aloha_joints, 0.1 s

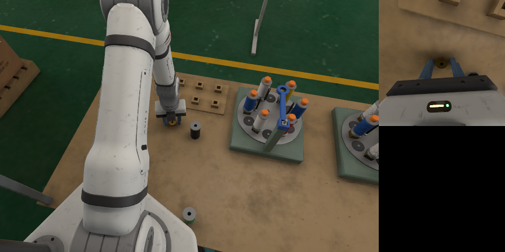R joints -31 53 113 0 13 -11, 461 236 815, 0 0 -100, 67 -74 0, 43. Torso joints 611. Base. Camera 118 -116 1605, 40 31 -86, 60 -80 -1
[-0.533, 0.930, 1.978, -0.003, 0.232, -0.197, 0.39, 0.611, 0.000, 0.000, 0.000]

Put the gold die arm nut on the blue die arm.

[-0.533, 0.931, 1.978, -0.002, 0.232, -0.198, 0.03, 0.611, 0.000, 0.000, 0.000]
